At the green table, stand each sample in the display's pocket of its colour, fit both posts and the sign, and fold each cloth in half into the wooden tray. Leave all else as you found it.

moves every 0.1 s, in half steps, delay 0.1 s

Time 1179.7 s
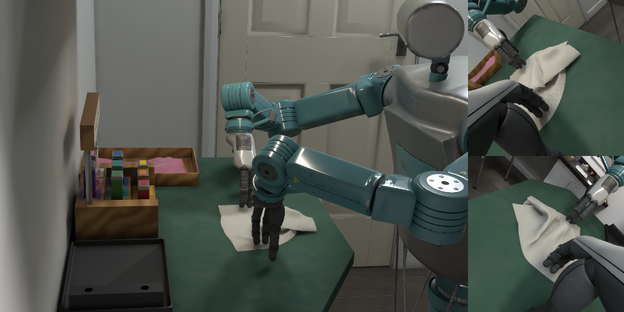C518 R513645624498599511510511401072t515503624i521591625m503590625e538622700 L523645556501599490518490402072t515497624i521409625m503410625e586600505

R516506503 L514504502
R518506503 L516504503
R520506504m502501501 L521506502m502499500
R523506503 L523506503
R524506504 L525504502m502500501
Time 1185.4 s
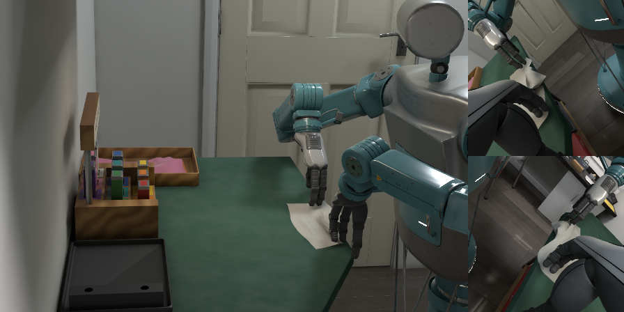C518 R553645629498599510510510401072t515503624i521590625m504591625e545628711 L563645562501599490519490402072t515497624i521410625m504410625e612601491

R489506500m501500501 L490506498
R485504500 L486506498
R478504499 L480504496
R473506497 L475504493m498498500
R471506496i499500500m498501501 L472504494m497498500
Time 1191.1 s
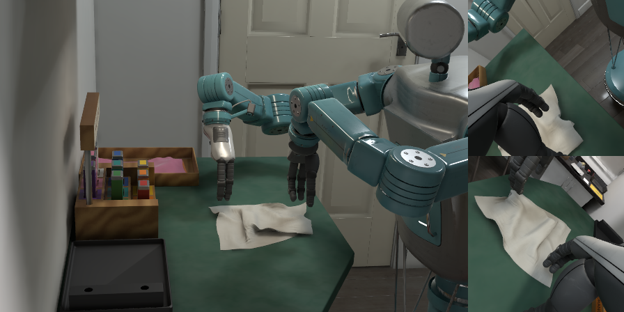C518 R500639619499599512511512401072t515503624i521590625m504591626e533616690 L543631588505597475517474405072t515497624i521410625m504410625e576594514

R494508498 L505512544496500500500
R496512498 L503514534496500498500
R498512499 L500520524496500498500
R498512499 L501526518
R498512499 L500528511498500499500
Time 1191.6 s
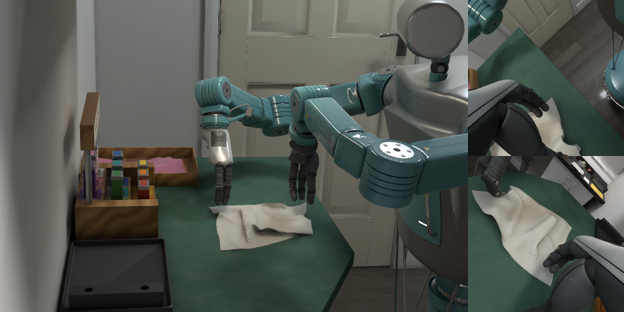C518 R499642619499599512511512401072t515503624i521590625m504591626e533617689 L544635597505595471517470406072t515497624i521410625m504410625e570593523

R500510500 L499530502498500499500
R500508500 L500526500497500501500
R500506500 L501518498
R500504500 L501510498
L499506497
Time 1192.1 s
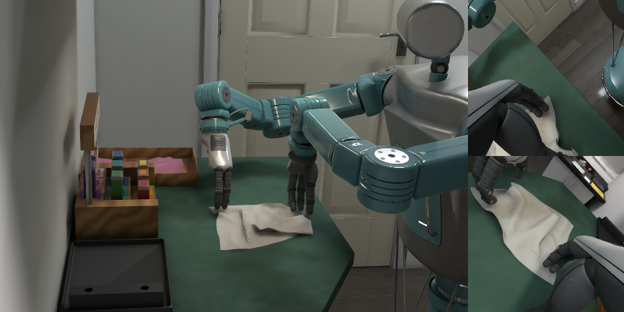C518 R499644619499599511511512401072t515503624i521590625m504591626e534618689 L544641598505595469517469407072t515497624i521410625m504410625e569597524

hold
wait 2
R500502500
R500504500 L500502500
R500506500 L500504500
R500506500 L500506500
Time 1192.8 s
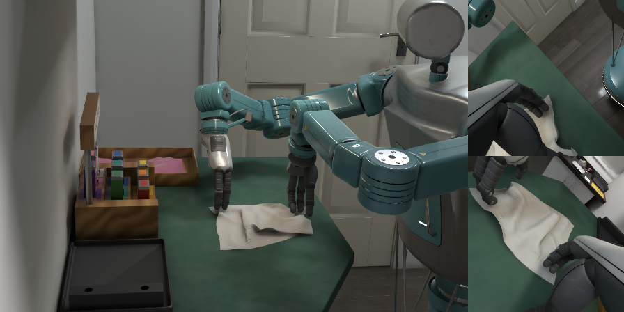C518 R499645619499599511511512401072t515503624i521590625m504591626e534618689 L544642598505595469517469407072t515497624i521410625m504410625e570597524

R500506500 L500506500
R499506502 L500506500
L500506500
hold
Lm500499500
R500506500m499500500 Li501498501m500498500
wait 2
R499506502m500501501 Li501497500
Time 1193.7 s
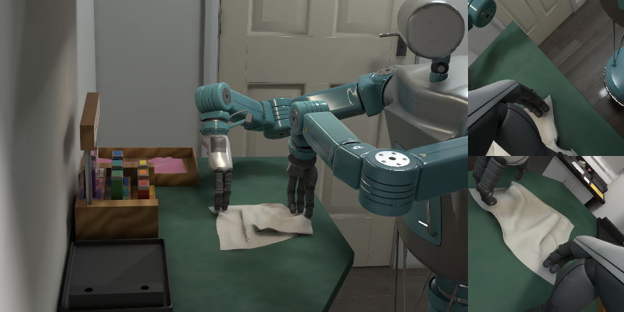C518 R499645619499599511511511401072t515503624i521590625m504590625e534618690 L544643598505595470518470406071t515497624i521411626m504409625e570598523

Lm499500500
Li500496499m500501500
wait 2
Li500496499
R499506502 L502504501
R499506506m500501501 L500504504i500495500
R499506508 L501506507
R500506511 L502506512m500499500
R499508513 L502504516
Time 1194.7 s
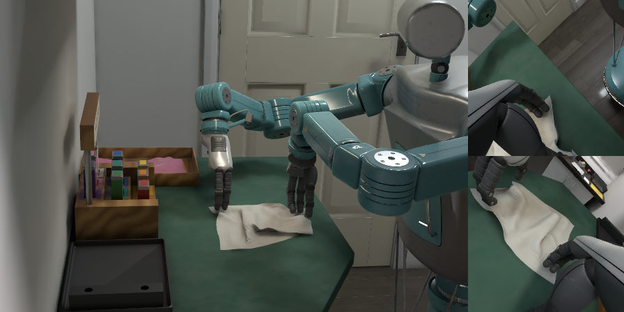C518 R499645619498599510511510401073t515503624i521590625m504592625e534619690 L544643598505595470518469406071t515497624i521412625m504411625e569598524

R499508517 L502504520i501492499
R498508521m500496500 L501504522i501491499
R499508523m500493500 L501504522i502491499
R498506525m500491500 L502504527i502491499
R498506525m500491500 L501504529i501491499m500498500
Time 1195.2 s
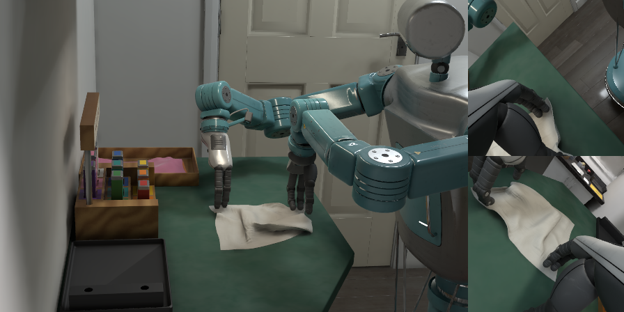C518 R499645622498599510511510401075t515503624i521590625m504596625e535619693 L544643603505595470518469407071t515497624i521412625m504410625e567598528

R497506527m501492500 L502504531i501490499
R499506528m501493500 L502504531m500498501
R499506528 L502504531i501490499
R498506530 L503504534
R498506530m500495501 L502504536
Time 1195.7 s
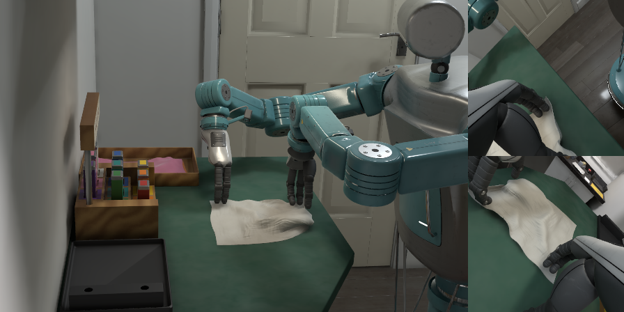C518 R498645629498599510511511401072t515503624i521590625m504590625e536619698 L545643610505595469518469407072t515497624i521410625m504410626e564597534

R497506532 L502504536
R497506532m500495501 L502504536
R497508532m500495500 L501504538m500499500
R499508532 L501504538
R499508532 L502504536i501493499
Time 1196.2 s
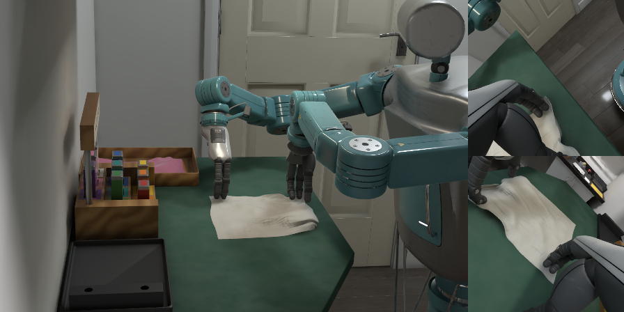C518 R498645635498599510511510401072t515503624i521590625m504590626e538619703 L545642619505595469518469407073t515497624i521408625m504409626e561597542

R499506532m500496500 L502504536i501494499m500499499
R497506532 L502504536
R497506532 L503504534i500494499
R498506530 L504504532i500494499m500501500
R499506528 L502504531
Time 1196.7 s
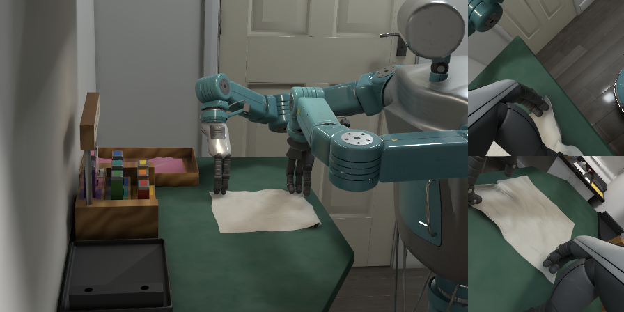C518 R498645643498599510511510401072t515503624i521590625m504590625e539619708 L546643627505595469517469407073t515497624i521409625m504409625e560597550

R499508528 L502504531498500499500
R498508525 L503504529i501495499
R498506525 L502504527
R499506523 L500504524
R499508522 L500504524
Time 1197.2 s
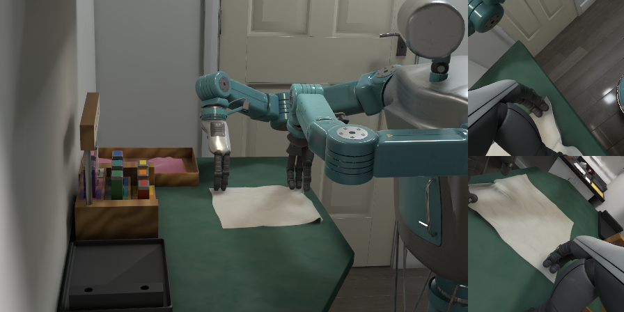C518 R497645648498599510511510401072t515503624i521590625m504591625e541619711 L546643635506595469517468407072t515497624i521410625m504410625e559597557

R498506519 L502504520
R499506517 L501504518i500494500
R498508514 L500504515
R499508513 L502504512
R498506510 L501504509
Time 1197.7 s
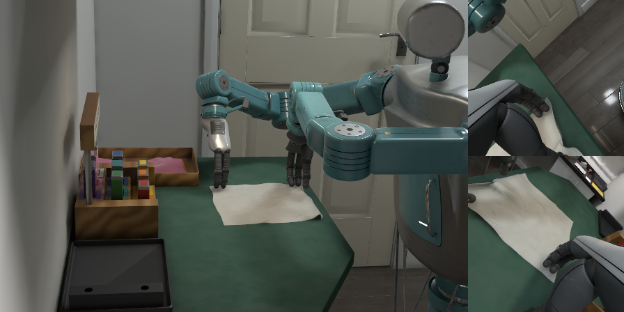C518 R497645652498599510511510401072t515503624i521590625m504591625e542619714 L546643639506595469517469407071t515497624i521411625m504410625e558597561

R499506508 Li501492499
L500504504
Li501491499
hold
hold
R499502506 L501500503i501491499
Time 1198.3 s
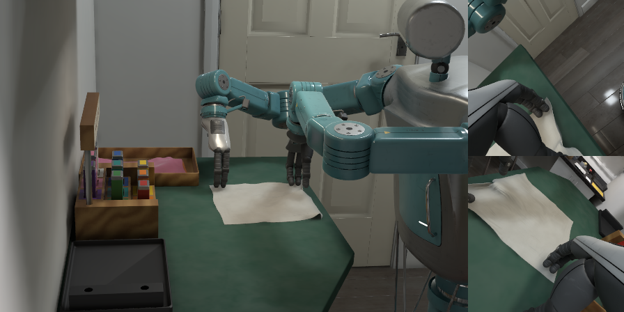C518 R497645653498599510511510401072t515503624i521590625m504591625e542619714 L546643640505595469517469407071t515497624i521411625m504410625e558597562

R499496506 L501496503500500500500e500484500
R498488506500500500500 L501488503503500499500i501493499e500476496
R499480502498500499500m500501500 L499482502504500500500e500476496
R500486500m500503500 L500486500i500505500
R500494500m500504500 Li499507501
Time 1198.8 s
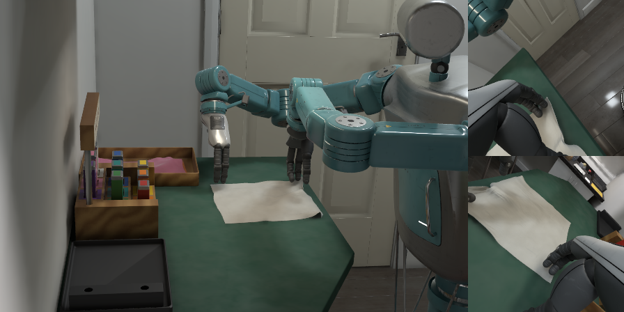C518 R497642654499599510511510401070t515503624i521590625m504587625e542618714 L546640641505596471517471406076t515497624i522402624m504410625e558593561

hold
hold
Li500502500
R501498498t500504500i500496500m500497500 L500498500t500496500i500503500m500503500
R501486494t500509500i500491500m500491500 L499486497504500502500t500491500i500508500m500508500e500484489
R501472487497500501500t500513500i500487500m500488500 L500474496506502502500t500487500i500512500m500512500e501478483
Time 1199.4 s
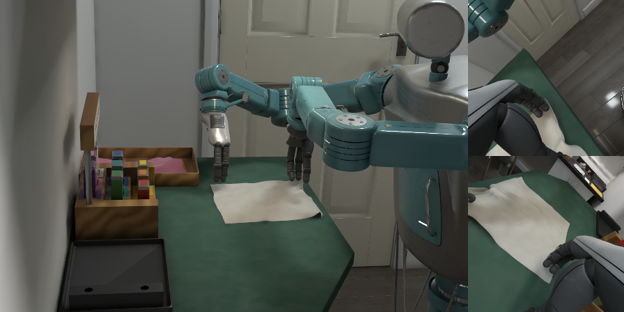C518 R497642654499599510511510401071t515504624i521589625m504590625e542617714 L546639641506596471517471406071t515496624i521410625m504410625e558592561

R503468482496498500500t500511500i500489500m500488500 L499472491507502503500t500488500i500512500m500512500e502484479
R503472477t500505500i500497500m500499500 L500476489508500501500t500497500i500501500m500501500
R503478468498500499500t500499500i500499500m500498500 L500480485509500499500t501492499i500504499m500502499
R505482463496500498500t500498500 L499484482511500500500t500498500i500503500m500502500
R507484459496498500500t500506499i500494499m500495499 L498486480510502502500t500497500m500503500
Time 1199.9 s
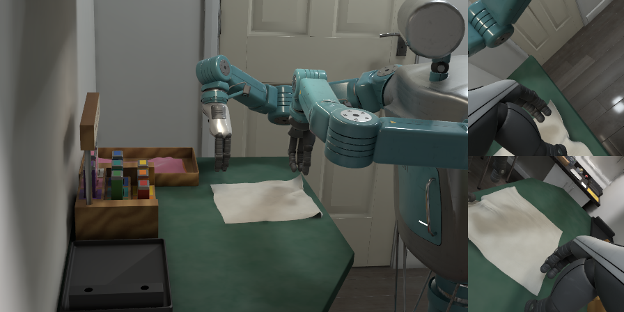C518 R498634648499600508512508401047t515516624i521578625m504579626e539615711 L546633638504597478517477404048t515483624i521421625m504421625e559589555

R508488456496498500500t500502500i500498500m500498500 L499486478510502502500t501491499i500508500m500506500
R507492453t500504500i500498500m500498500 L497490477510500502500t500499500i500501500m499500500
R508496451496500498500t500500501i500501500m500500501 L495494476510500502500t500503500i500499500m500500501
R508498451496500500500i500501500 L495496476511500500500m500498500
R508500451496498500500 L495498476511500500500
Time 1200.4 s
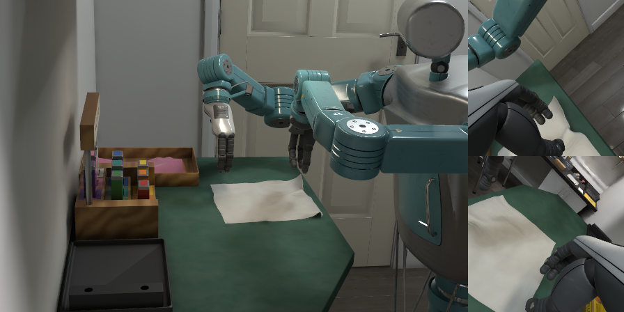C518 R500632636500600505513505401041t516519624i521574625m504575625e536615703 L545630633501599487517487402038t515478624i521426625m504425625e560591546

R508502451 L492500477508502501500
R509506454496500498500m500500499 L492502477508502501500
R508506456 L494502478508500501500
R507506457 L496502479506500501500
R506506461497498501500 L497502481506500501500
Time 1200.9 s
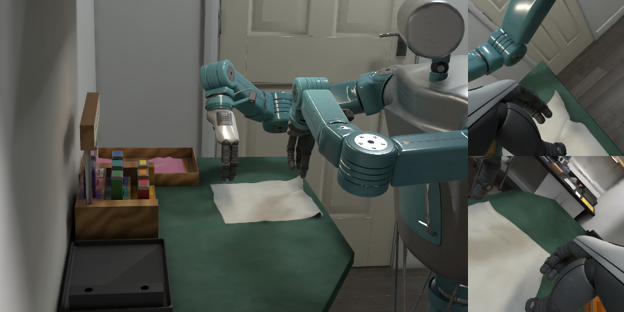C518 R502632623500600502513502401042t515518625i521575625m504575625e534616695 L544630627500600496516496401042t515482624i521425625m504424625e563595537

R505506469 L497502486
R503506477498500499500 L499502491504500502500
R502502486498500499500 L501500494
L500500496
hold
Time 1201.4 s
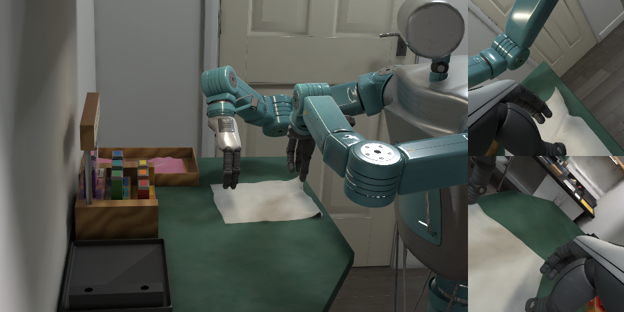C518 R503634616500600500514500401042t515518625i521575625m504575625e534617690 L543630624499600500516500401042t515482624i521425625m504424625e565597532

R500500500
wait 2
R500502500 L499504502
R500506500 L497508501
R500510500500498500500 L497512501
R500514500 L496516500501498498500
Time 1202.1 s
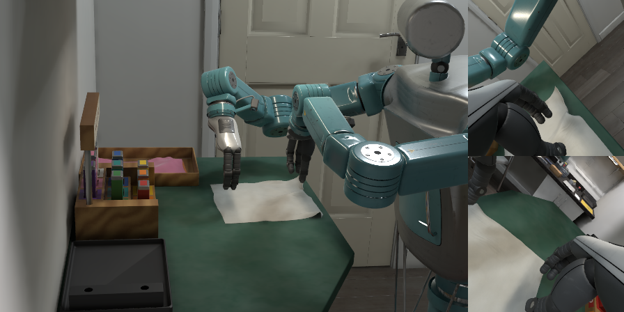C518 R503634616500600500514500401042t515518625i521575625m504575625e534617690 L543631624499600500516500401042t515482624i521425625m504424625e565598532

R500518500500498500500 L496522500
R499520502500496500500 L493526501500498500500
R501522503500496500500 L493528501499496502500
R501522503500496500500 L495528502500496500500
R500522500500496500500 L495528502e501508498
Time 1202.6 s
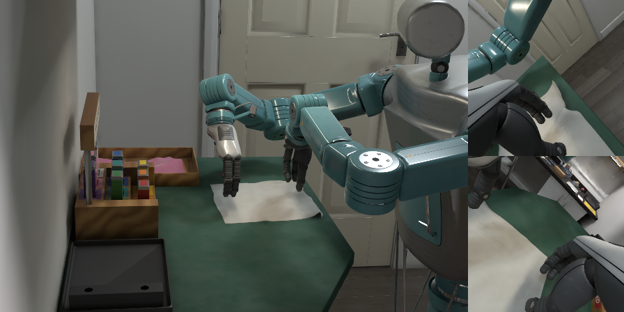C518 R503639616500600500517500401042t515518625i521575625m504575625e535619691 L542637624500600500518500402042t515482624i521425625m504424625e565601533

R500520500500496500500 L493528501500498500500
R500518500500496500500 L493524501
R499514502 L497520501500498500500
R502512501500498500500 L497514501
R502508501 L497508501500498500500
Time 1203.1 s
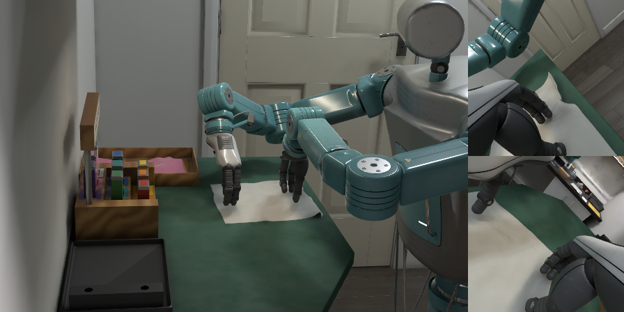C518 R503644616500600500521500402042t515518625i521575625m504575625e536622691 L540644624500600500520500402042t515482624i521425625m504424625e566604533

R500504500
hold
L500500500
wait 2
R500502500 L500504500
R500506500 L500506500
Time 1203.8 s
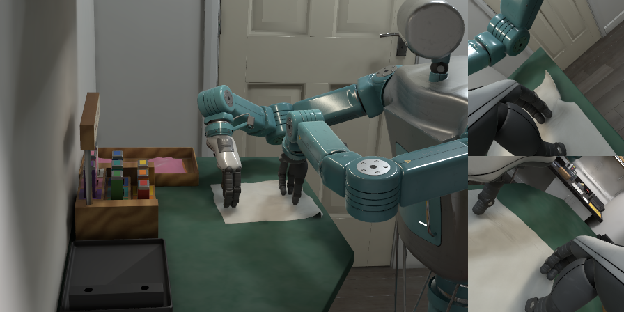C518 R503645616500600500521500402042t515518625i521575625m504575625e536622691 L540645624500600500521500402042t515482624i521425625m504424625e566605533

R500508500 L500508500
R500508500 L500508500
R500508500 L500508500
R500510500t500500499 L500508500500500500500
hold
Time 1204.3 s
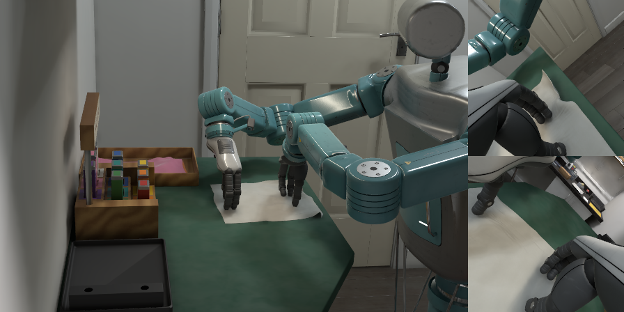C518 R504646616500600500521500402042t515518625i521575625m504575625e536623691 L540646625500600500521501402042t515482624i521426625m504424625e566606533

L499508497
Lt500499501i501498501
Rt500501500
Rm500500501
Ri501500501 Li500498500
hold
Rm500501501 Li500498500
Rt500503500i500498500m500498500 L500508500t499497500i500502500m500502501
Rt500504500i500494500m500495500 Lt500494500i500505500m500504501
Lm500505500
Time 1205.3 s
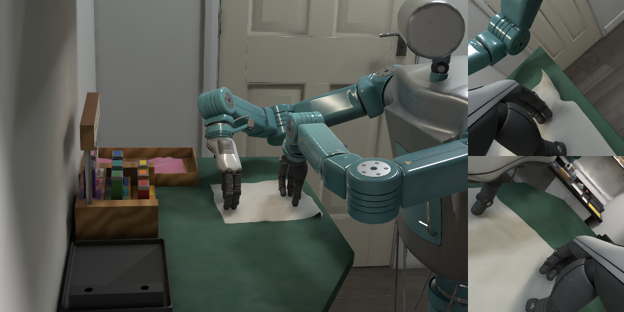C518 R504646616500600499521499402041t515518624i521574626m504574625e536623691 L540646625500600500521500402041t515481625i521426625m504425625e566605533

Rt500505500i500494500m500495500 Li500505500m500506500
Ri500494500m500499500 L501506498t500493500i500505500
Rt500504500i500494500 Lt500493499i500505500m500505500
Rt500505500i500494500 Lt500492499i500506500m500506500
Rt500505500i500498499 L497508501t500492499i500506500m500506500
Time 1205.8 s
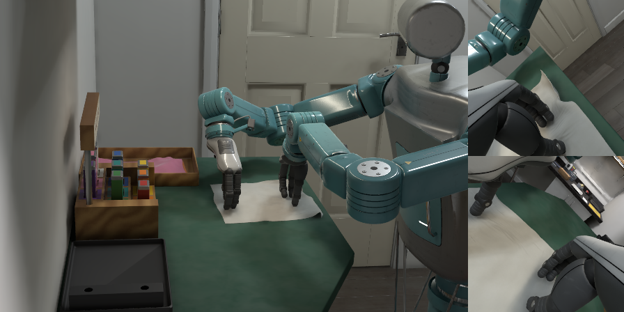C518 R504646616500600499521499402033t515522624i521567626m504573626e536623691 L540646624500600500521500402030t515477625i521432626m504432626e566605533

R498508504t500505500i500498499 L498508499t500495500i500507500m500506500
Rt500504500 Lt500496500i500507500m500506500
Rt500504500 Lt500496500i500502499m500506500
R499510502t500505500 Lt500495500m500506500
Rt500505500 Lt500495500m500506500
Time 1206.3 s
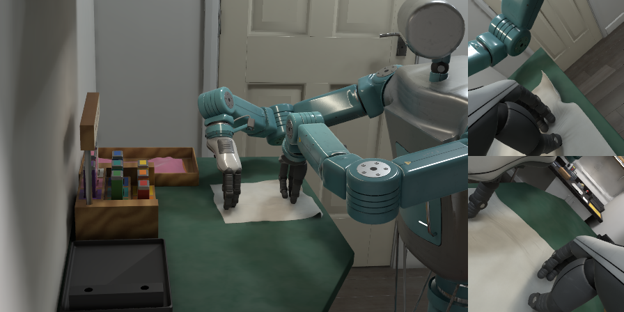C518 R504646616500600499521499402029t515526625i521565625m504574626e536623691 L540646625500600501521501402015t515469625i521435626m504441626e566606533

Rt500506500 Lt500495500m500506500
R498508499t500507498i500496499m500496499 Lt500495500m500501499
Rt501515495i500490497m500494498 Lt500495500
Rt502521493i499487496m500492498 Lt500495500
R501506498 Lt499495500
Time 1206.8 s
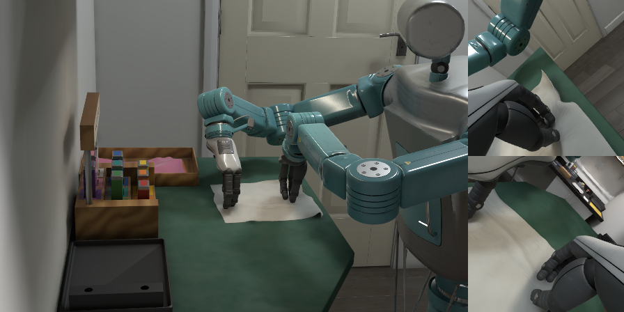C518 R503646616500600500521500402013t516536622i521559624m504570624e536623691 L540646625499600501521501402006t516461624i521437625m504444625e566606533

R499506502t501508497 Lt499495500
Rt500505499i500495499m500497500 L500508500t499494500
R500500500t499491505i501503503m500498502 L498500499
Rt499492505 L497502501t500496498i500502500m500501500
R499502502t499496503i500500502m500497501 Lt500495498i500505500m500503500
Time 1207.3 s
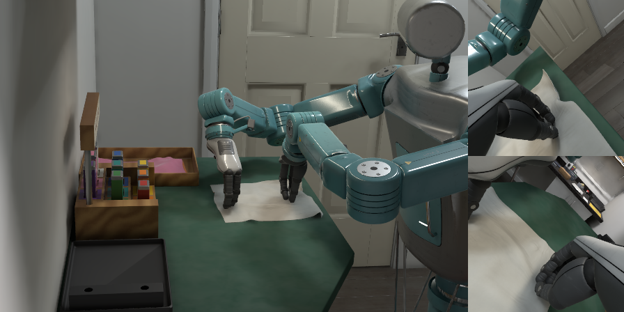C518 R504646616500600499521500402005t515541623i521556624m504566625e536623691 L540646624500600500521500402000t515455625i521437625m504444625e566605533

Rt500503501i500496501m500495500 Li500505499
Rt500504500i500495500m500494500 Lt500497499m500503500
Rt500505500i500493499m500494500 L500500500t501493498i499504499m500503499
Rt500506500i500493499m500495500 Lt501486495i499508498m500505498
R499506502i500497499m500494500 Lt502482493i499511496m500506497
